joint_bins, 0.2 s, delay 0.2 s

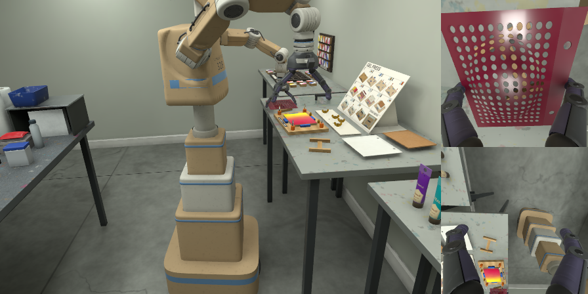R joints 142 43 -141 89 -81 35 -64, 393 -430 1129, -1 0 -100, -99 -12 1, 126, tips 0 -87 138, 0 87 138. L joints 86 51 -120 67 -57 10 116, 403 491 834, 0 0 -100, -99 -12 0, 126, tips 0 88 137, 0 -89 137. Torso joints 559. Base. Camera 251 -1444 1412, -11 91 -40, 99 10 -6

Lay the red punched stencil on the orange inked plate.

128 128 128 128 128 128 128 255 128 128 128 128 128 128 142 135 131 140 113 126 128 255 128 128 128 128 128 128 128 128 128 128
